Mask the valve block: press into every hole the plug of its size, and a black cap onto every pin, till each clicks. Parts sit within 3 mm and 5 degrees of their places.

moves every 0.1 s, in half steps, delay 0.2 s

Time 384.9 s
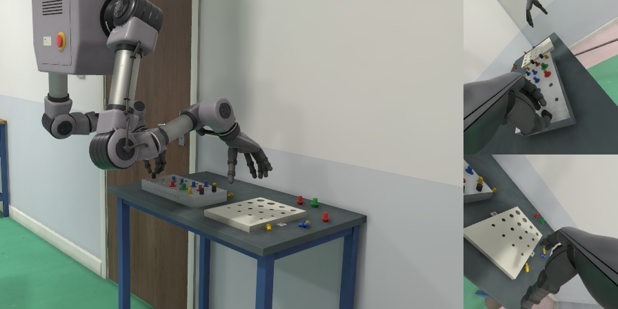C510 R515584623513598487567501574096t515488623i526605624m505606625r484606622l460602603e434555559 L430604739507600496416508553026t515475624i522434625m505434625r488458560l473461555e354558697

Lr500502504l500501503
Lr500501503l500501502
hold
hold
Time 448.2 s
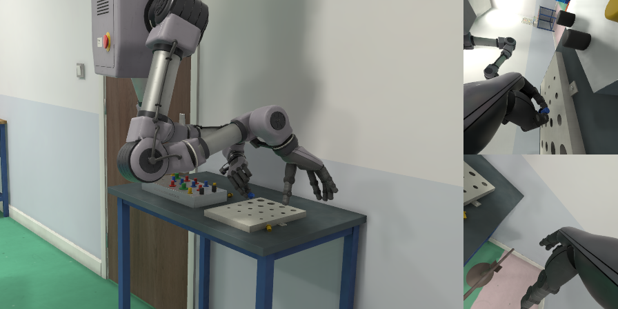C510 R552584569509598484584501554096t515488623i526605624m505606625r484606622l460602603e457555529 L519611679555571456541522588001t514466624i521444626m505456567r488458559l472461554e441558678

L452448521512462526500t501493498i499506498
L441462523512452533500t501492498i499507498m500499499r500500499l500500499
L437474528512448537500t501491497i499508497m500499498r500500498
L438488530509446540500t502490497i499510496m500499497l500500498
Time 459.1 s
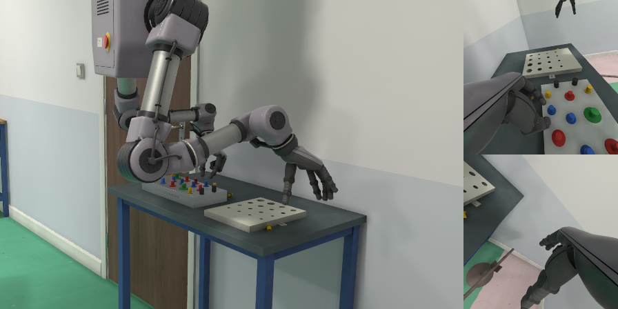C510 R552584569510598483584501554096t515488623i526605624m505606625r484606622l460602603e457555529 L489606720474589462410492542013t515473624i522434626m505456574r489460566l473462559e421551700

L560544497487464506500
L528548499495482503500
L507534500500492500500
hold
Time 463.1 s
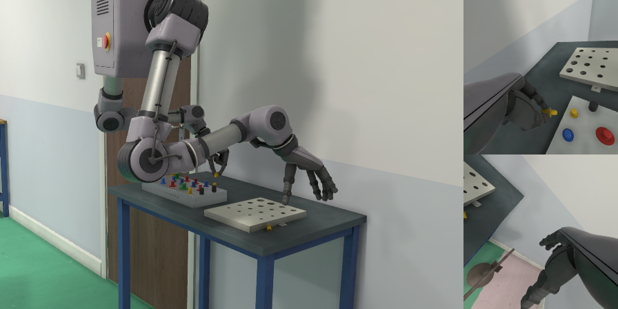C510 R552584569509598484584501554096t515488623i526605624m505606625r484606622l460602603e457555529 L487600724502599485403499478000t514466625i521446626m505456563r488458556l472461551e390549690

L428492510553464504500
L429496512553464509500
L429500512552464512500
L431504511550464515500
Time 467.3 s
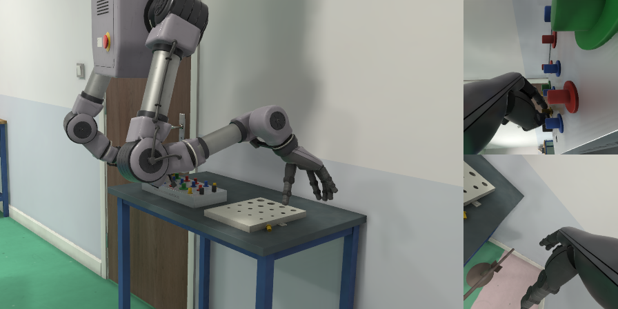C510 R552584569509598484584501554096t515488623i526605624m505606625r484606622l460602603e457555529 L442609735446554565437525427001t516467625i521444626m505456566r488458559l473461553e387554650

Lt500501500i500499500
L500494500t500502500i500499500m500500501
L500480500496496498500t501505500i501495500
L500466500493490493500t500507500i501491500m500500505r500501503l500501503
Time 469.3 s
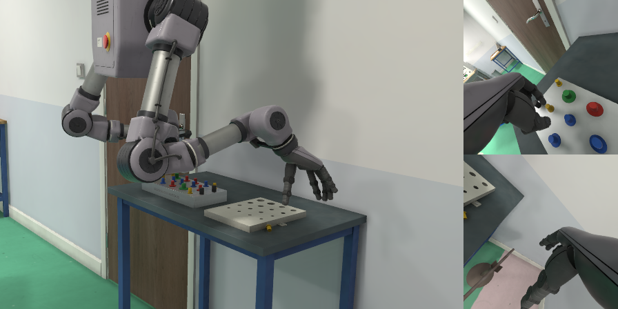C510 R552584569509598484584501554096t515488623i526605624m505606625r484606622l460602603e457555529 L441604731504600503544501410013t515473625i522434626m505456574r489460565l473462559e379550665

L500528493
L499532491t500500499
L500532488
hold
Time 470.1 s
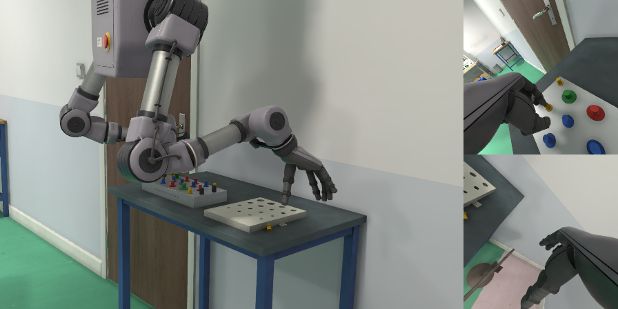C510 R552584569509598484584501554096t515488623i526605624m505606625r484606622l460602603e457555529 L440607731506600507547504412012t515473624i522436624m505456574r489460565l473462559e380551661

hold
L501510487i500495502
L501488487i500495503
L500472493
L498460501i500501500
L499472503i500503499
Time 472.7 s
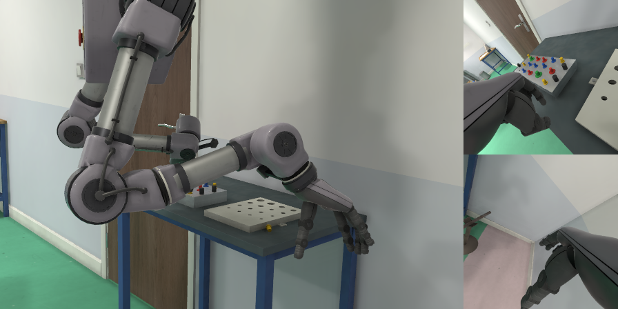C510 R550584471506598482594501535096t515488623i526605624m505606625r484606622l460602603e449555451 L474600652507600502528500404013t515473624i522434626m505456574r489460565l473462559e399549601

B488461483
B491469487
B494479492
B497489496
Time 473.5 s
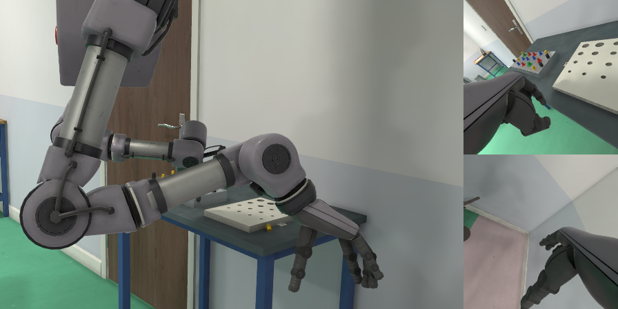C510 R546584444505598482595501530096t515488623i526605624m505606625r484606622l460602603e444555431 L480600629508600502522500402013t515473624i522434626m505456574r489460565l473462559e403549583

L502500499500502500500
L516502499502510506500
L531506497501520513500
L548510493503532519500
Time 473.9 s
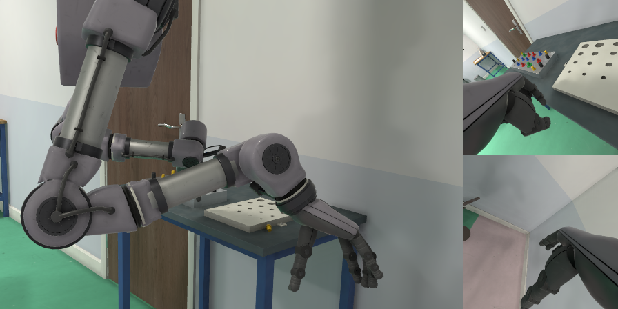C510 R546584444505598482595501530096t515488623i526605624m505606625r484606622l460602603e444555431 L481601629506600502519501402013t515473624i522434626m505456574r489460565l473462559e404550582

L560512493506542525500
L567514490510548527500
L573516489511550529500
L575516488516552528500
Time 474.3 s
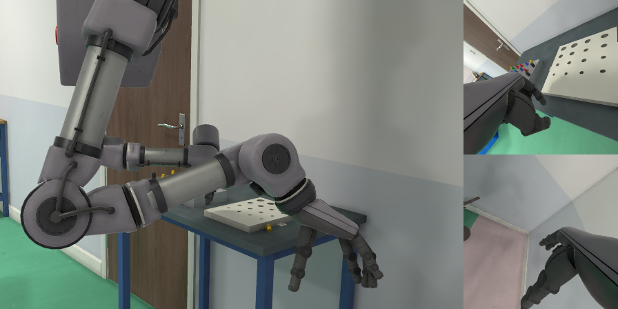C510 R546584444505598482595501530096t515488623i526605624m505606625r484606622l460602603e444555431 L494603627488599508487506401013t515473624i522434626m505456574r489460565l473462559e416557574

L575516488517554527500
L572516487521554525500
L572518487523554521500
L570518486524554518500
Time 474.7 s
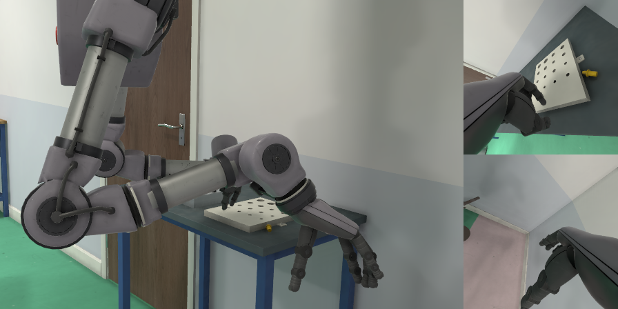C510 R546584444505598481595501530096t515488623i526605624m505606625r484606622l460602603e444555431 L507606626476594525453511412013t515473624i522434626m505456574r489460565l473462559e430561565

L570518486527556516500
L567518486527554513500
L565520487528552511500
L562520489529550508500
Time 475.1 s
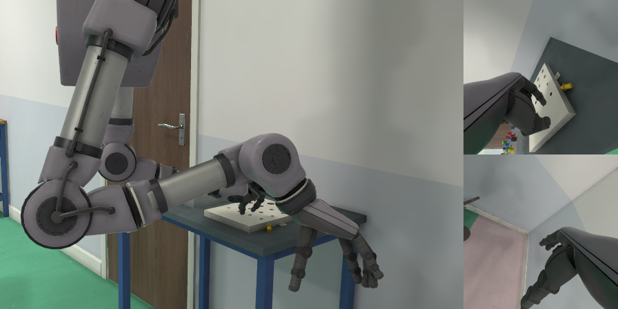C510 R546584444505598482595501530096t515488623i526605624m505606625r484606622l460602603e444555431 L522609623479584551423517439013t515473624i522434626m505456574r489460565l473462559e437562560

L553520490527544504500
L536524493517532501500
L519528497510520501500
L507518500
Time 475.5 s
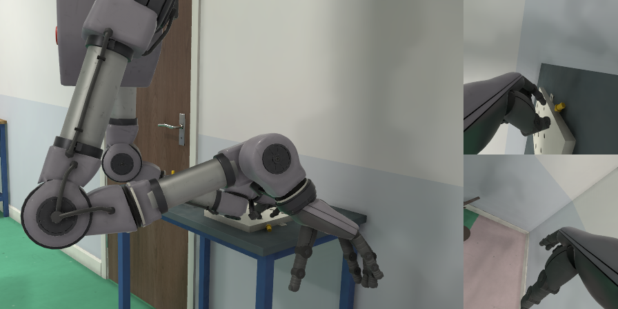C510 R546584444505598482595501530096t515488623i526605624m505606625r484606622l460602603e444555431 L534613622493572569407521469013t515473624i522434626m505456574r489460565l473462559e439562561

L501508502499504498500
L500502500499502498500
hold
hold
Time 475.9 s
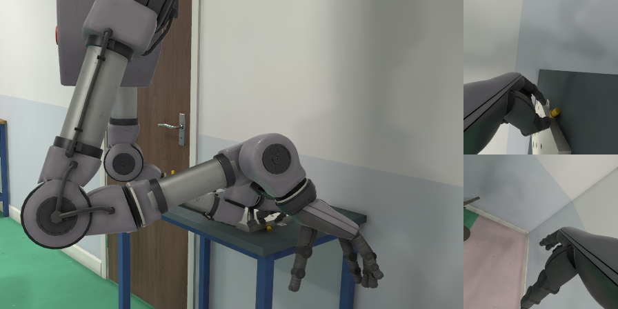C510 R546584444505598482595501530096t515488623i526605624m505606625r484606622l460602603e444555431 L535615622496571571406522473013t515473624i522434626m505456574r489460565l473462559e439562563

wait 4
L499498503
hold
hold
L498500501
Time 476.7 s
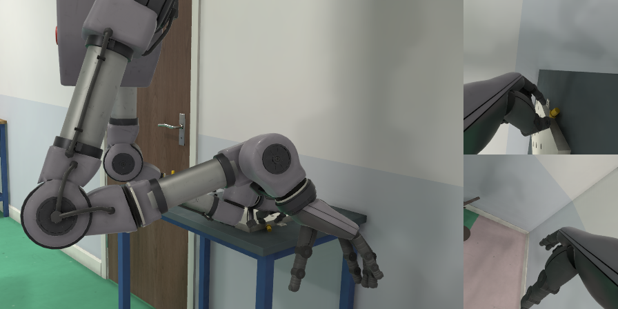C510 R546584444505598482595501530096t515488623i526605624m505606625r484606622l460602603e444555431 L535615622496571571406522473013t515473624i522434626m505456574r489460565l473462559e439562563

hold
L500502500
L500512500
L500522500
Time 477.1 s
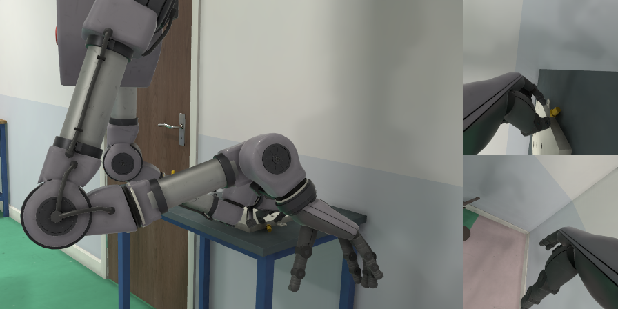C510 R546584444505598482595501530096t515488623i526605624m505606625r484606622l460602603e444555431 L535615622496571571406522473013t515473624i522434626m505456574r489460565l473462559e439562563

L500528500
L500526500
L500516500
hold
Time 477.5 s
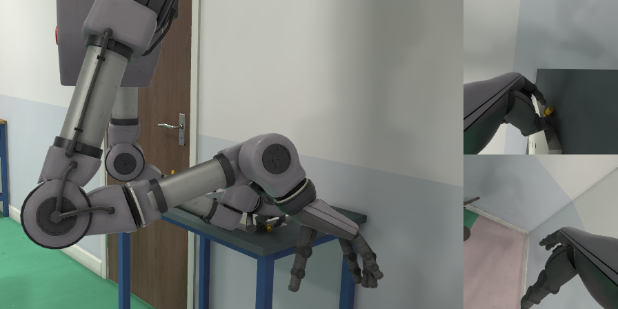C510 R546584444505598482595501530096t515488623i526605624m505606625r484606622l460602603e444555431 L535620622496570571406522473013t515473624i522434626m505456574r489460565l473462559e440562564

L500502500
Lt501500501
Li500502500
Lt501497501i499505500
Lt501495500i499505500
Lt501494500i499506500
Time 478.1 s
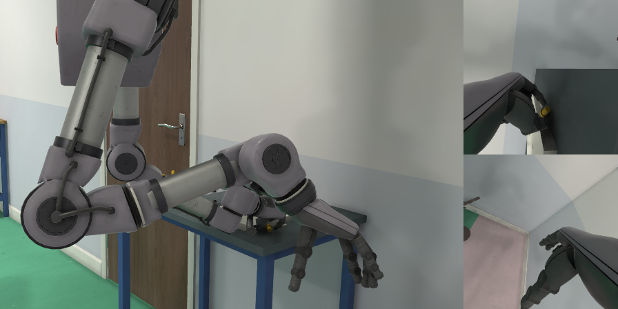C510 R546584444505598482595501530096t515488623i526605624m505606625r484606622l460602603e444555431 L535621622496570571406522473010t514472625i522436626m505456574r489460565l473462559e441562565

Lt501494500i499506500
Lt501495500i499506500
Lt501494500i499506500
Lt501496498i500504498
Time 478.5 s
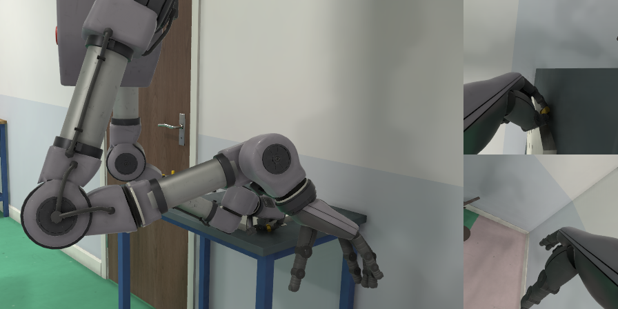C510 R546584444505598482595501530096t515488623i526605624m505606625r484606622l460602603e444555431 L535621622496571571406522473001t514466625i521443626m505456574r489460565l473462559e440562565

L500500500500498500500t501492497i499508496m500500498r500499499l500500499
Li499509496m500500497r500500497l500500497
L500496500t502495498i500505498m500500497r500500497
L500480500t502495499m500500497r500500497l500500498
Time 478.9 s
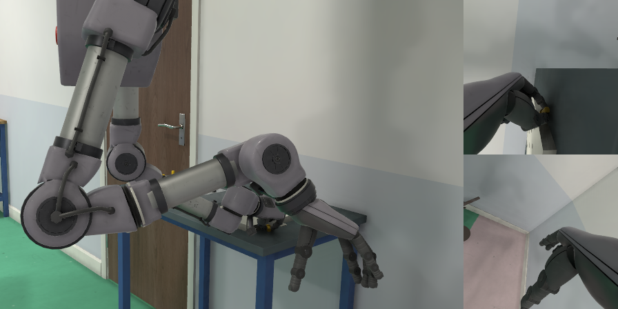C510 R546584444505598482595501530096t515488623i526605624m505606625r484606622l460602603e444555431 L535621622496571571406522473000t513465624i521444626m505456572r489460564l473462557e441562564

L500460500m500500497r500500497l500499498
L500442500m500500497r500499498
L500432500
L500436500
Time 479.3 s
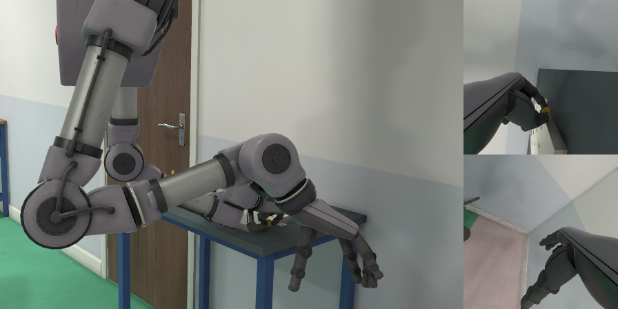C510 R546584444505598482595501530096t515488623i526605624m505606625r484606622l460602603e444555431 L535614622496571571406522473000t514465624i521444626m505456569r489460560l473461555e439562563

L500454500t502493498i500507498m500500499r500499499l500500499
L501474502t502495498i500505498m500500498
Lm500500499
hold
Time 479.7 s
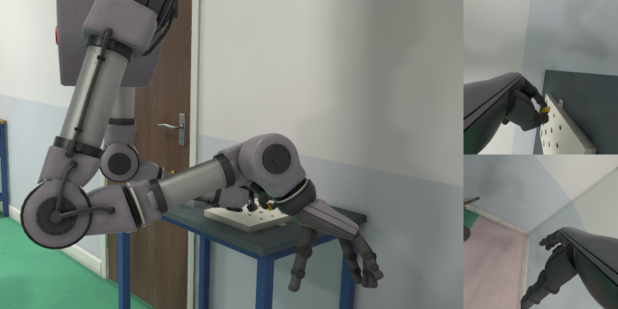C510 R546584444505598482595501530096t515488623i526605624m505606625r484606622l460602603e444555431 L535603622496571570406522473000t514465624i521444626m505456567r488458559l473461554e437562560

hold
B500501501
B501504507
B502509520
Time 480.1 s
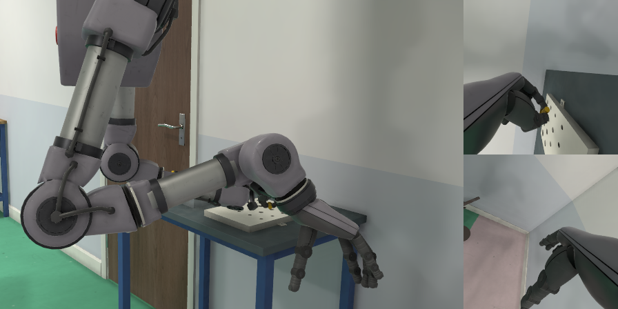C510 R546584444505598482595501530096t515488623i526605624m505606625r484606622l460602603e444555431 L535603622496571571406522472000t514465624i521444625m505456566r488458559l473461554e437562560

L501498502 B503514535
B503520550
B504525560
B505530569
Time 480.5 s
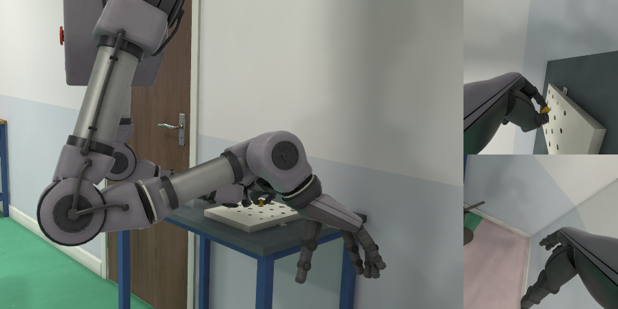C510 R551584459506598482592501538096t515488623i526605624m505606625r484606622l460602603e450555436 L524603635489571570409522464000t514465624i521444625m505456566r488458559l473461554e432562565

B505532574
B505532576
B504532577
B504530573
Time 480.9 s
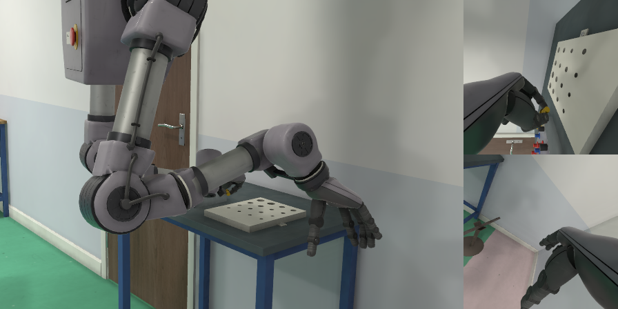C510 R557584494510598484583501556096t515488623i526605624m505606625r484606622l460602603e463556452 L495603661475571566418522446000t514465624i521444625m505456566r488458559l473461554e419562574

B504527564
B504523555
B503518542
Lt500495499 B502511528
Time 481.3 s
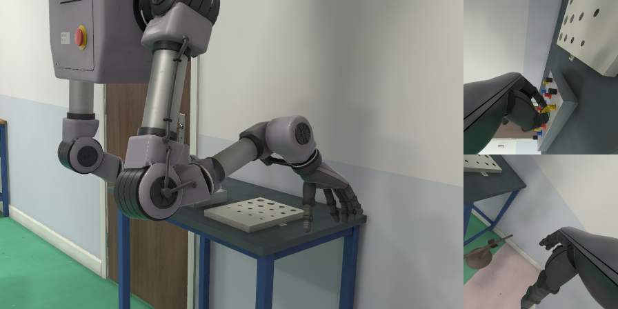C510 R556584528513598486570501571096t515488623i526605624m505606625r484606622l460602603e472556468 L463603679463571560430522432000t514465624i521444625m505456566r488458559l473461554e406562579

B501505514
hold
hold
hold
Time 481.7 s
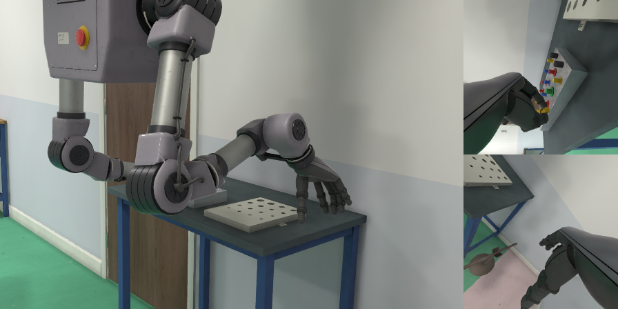C510 R555584536514598487566501575096t515488623i526605624m505606625r484606622l460602603e474555472 L453603683460571558434522428000t513465624i521444625m505456566r488458559l473461554e402562580

hold
L494498513491490494500
L488498526483480485500
L484496541477470479500t502494499i499506499
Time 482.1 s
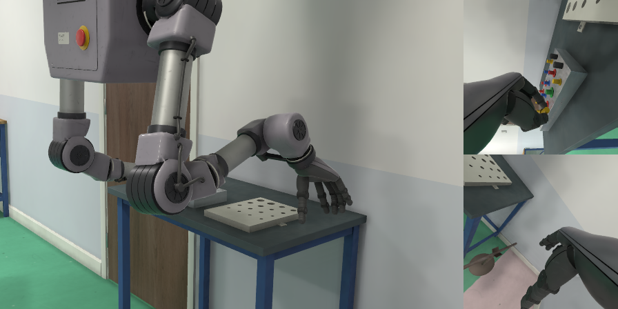C510 R555584536514598487566501575096t515488623i526605624m505606625r484606622l460602603e475555472 L453603683460572556436521426000t513465624i521444625m505456566r488458559l473461554e403562580

L480496546473464472500t502493498i499507498
L476494551471460466500t502492498i499508497m500499499r500500499l500499499
L472494553471456462500t502491497i499509496m500499498r500499498l500499498
L470496557473454458500t502489497i499510496m500500497r500499498
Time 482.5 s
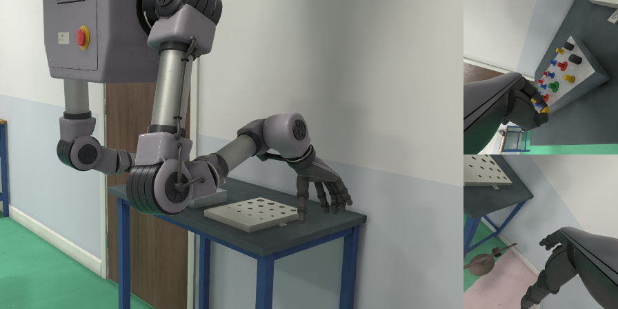C510 R555584536514598487566501575096t515488623i526605624m505606625r484606622l460602603e475555472 L449603692465588532460517410000t513465624i521444626m505456566r488458559l473461554e404562592

L470496557476454456500t503488497i499511496m500500498r500499498l500499498
L468498554483454454500
L466498555486452452500m500499499r500500499
L466500550489454453500
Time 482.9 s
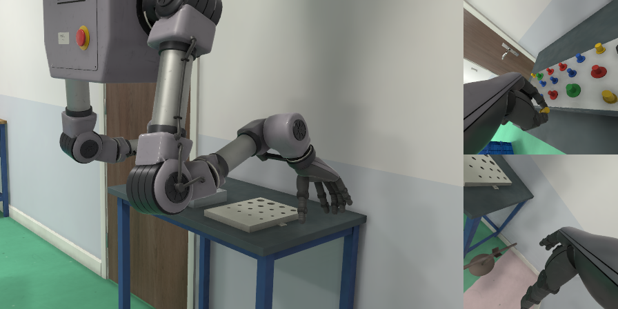C510 R555584536514598487566501575096t515488623i526605624m505606625r484606622l460602603e475555472 L443603704493600506500506400000t513464624i521444626m505455563r488457556l472460551e399559609

L466500550492454450500t503491497i499510496
L466500550499456451500t503489496i499512495
L466502548504454450500
L465504546508454452500
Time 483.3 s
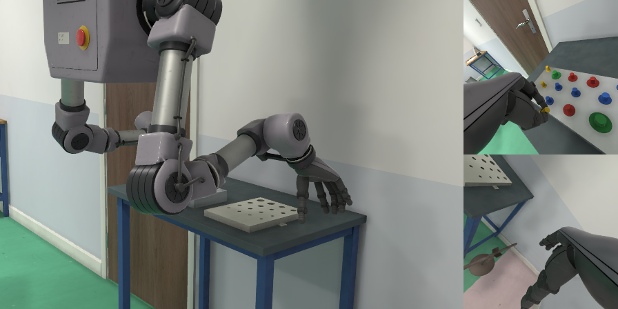C510 R555584536513598487566501575096t515488623i526605624m505606625r484606622l460602603e475555472 L439603713523597504529497404000t513464624i521444625m505455563r488457556l472460551e389554618

L468502547512454452500i499511496
L470504543516458454500
L474506538516462459500
L483514525512470471500
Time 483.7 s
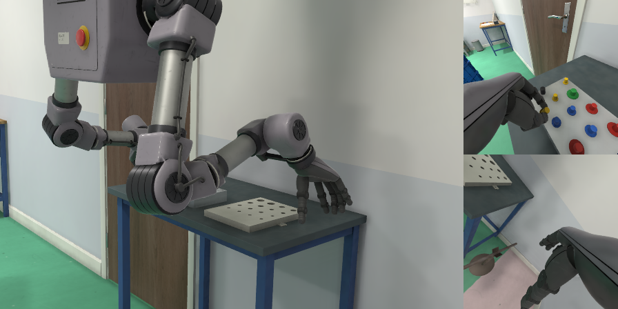C510 R555584536514598487566501575096t515488623i526605624m505606625r484606622l460602603e475555472 L432604725553581525557488419000t513464624i521444626m505455563r488457556l472460551e382551621

L490518518510480482500t504491497i499510496
L497514507506490491500t503494499i499506498
L498506501t503495499i499505498m500501502r500500501l500501501
Lm500501503r500501502l500501502
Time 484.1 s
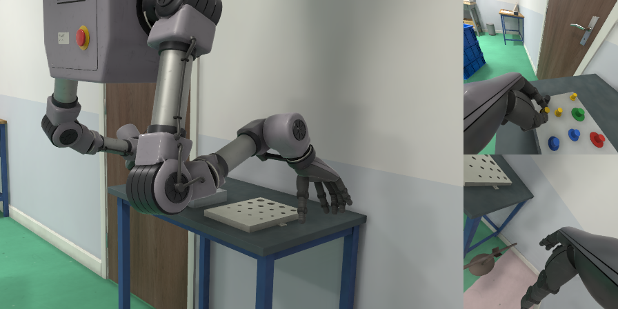C510 R555584536514598487566501575096t515488623i526605624m505606625r484606622l460602603e475555472 L431606728558573536565485426001t514465624i521444626m505455563r488457556l472460551e383552620

hold
Lr500501502l500501502
hold
hold
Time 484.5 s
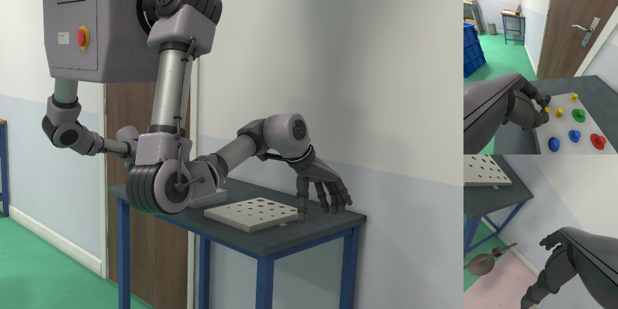C510 R555584536514598487566501575096t515488623i526605624m505606625r484606622l460602603e475555472 L431606728558573536565485426001t515465624i521444626m505456566r488459559l473461554e383552620

hold
hold
L503500501
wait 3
L498504501
L499506503
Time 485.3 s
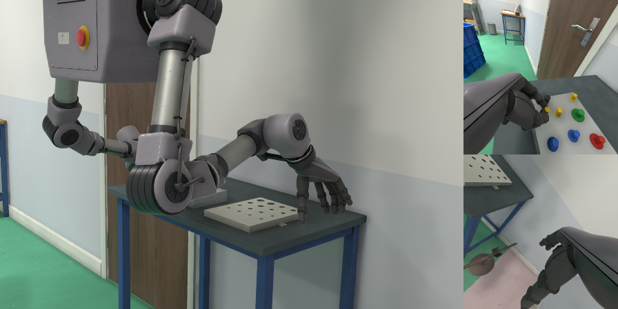C510 R555584536514598487566501575096t515488623i526605624m505606625r484606622l460602603e475555472 L431606728558573536565485426001t515465624i521444626m505456566r488459559l473461554e384552620

L499512503
L500516500
L499516498
L499512498
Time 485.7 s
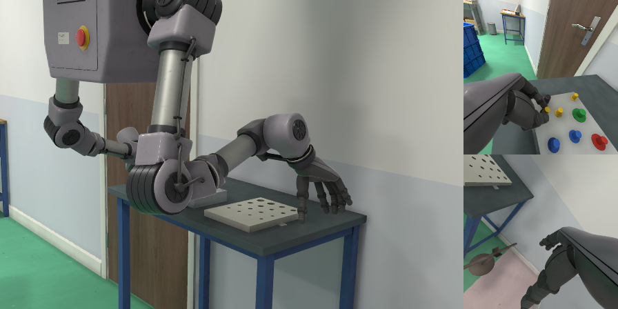C510 R555584536514598487566501575096t515488623i526605624m505606625r484606622l460602603e475555472 L431608729558573536565485426001t515465624i521444626m505456566r488459559l473461554e385552620

L500508500
hold
hold
hold
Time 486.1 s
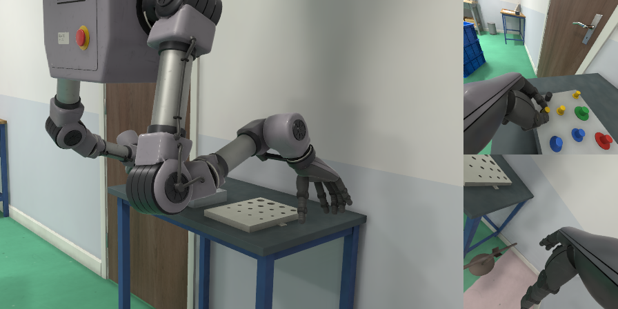C510 R555584536514598487566501575096t515488623i526605624m505606625r484606622l460602603e475555472 L431610728558573536565485426001t515465624i521444626m505456566r488459559l473461554e386552620

L497500499
L496502498
L495504496t501494498m500500501
L496506498
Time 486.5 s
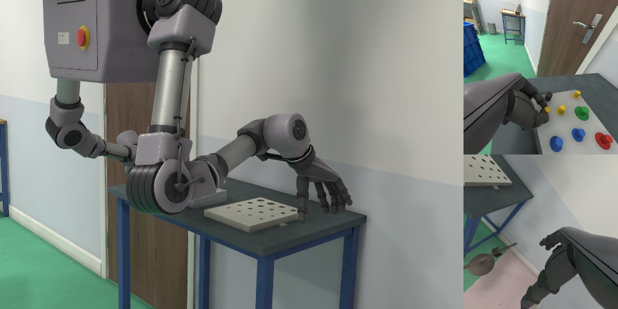C510 R555584536514598487566501575096t515488623i526605624m505606625r484606622l460602603e475555472 L430610728558573536565485426001t515465624i521444626m505456566r488459559l473461554e386552620

hold
hold
hold
L500502500t501497499i500503499
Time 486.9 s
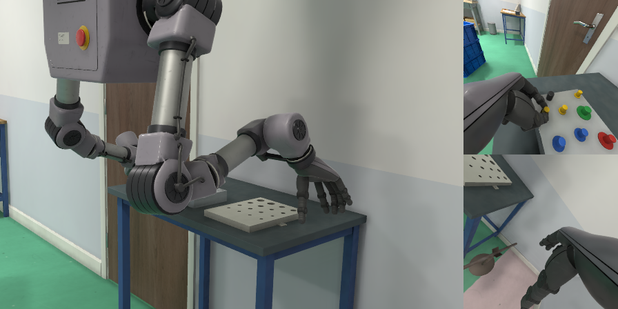C510 R555584536514598487566501575096t515488623i526605624m505606625r484606622l460602603e475555472 L430611728558573536565485426000t514465624i521444626m505456567r488459559l473461554e386552620

Lt501500500i500501500
L500504500t500501500i500499500
hold
L500500500t500501500i500499500
L500494500t500501500i500499500
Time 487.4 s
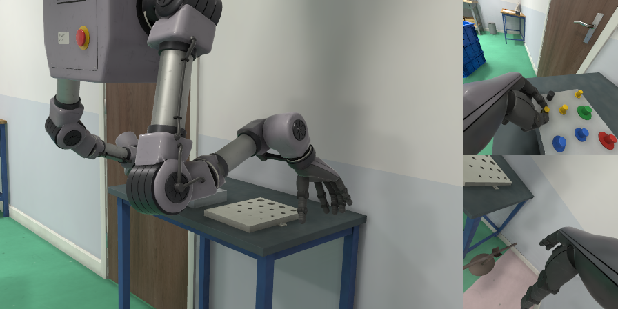C510 R555584536514598487566501575096t515488623i526605624m505606625r484606622l460602603e475555472 L430611728558573536565485426002t514466624i521443626m505456567r488459559l473461554e386552620

L502478499498500504500t500505500i501495500
L503466498495500510500t501507500i501492500m500501504r500501503l500501503
L508466497487502525500t501505500m500501505r500501505l500501504
L512476497479502537500m500500505r500501505l500501504
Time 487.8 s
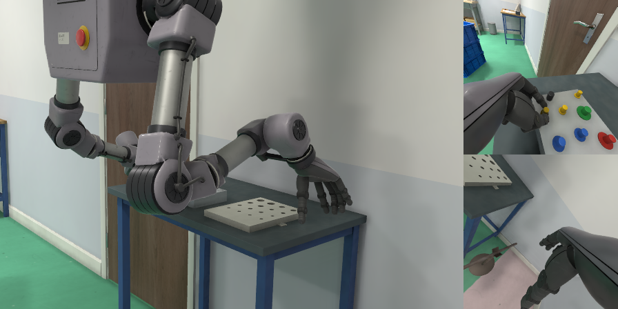C510 R555584536514598487566501575096t515488623i526605624m505606625r484606622l460602603e475555472 L430609728557574536566485426007t514469624i522439626m505456567r488459559l473461554e385552620

L518482495472502546500m500500504r500500504l500500503
L520486494470502550500r500500502
L519488493470502550500
L517492494474502545500r500500501
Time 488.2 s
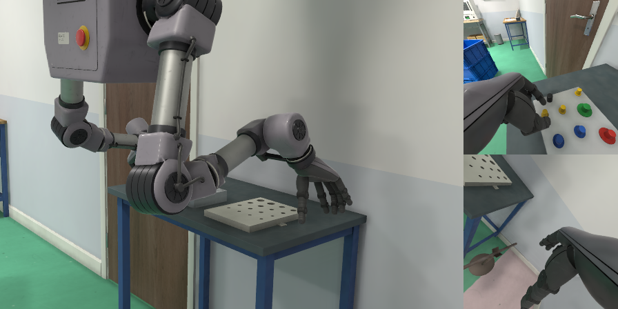C510 R555584536514598487566501575096t515488623i526605624m505606625r484606622l460602603e474555472 L431604726535591523568492427013t515473624i522434626m505457573r489460565l473462559e395552625

L512504497481500533500
L508514497488500522500
L504522495
L500524493498500504500
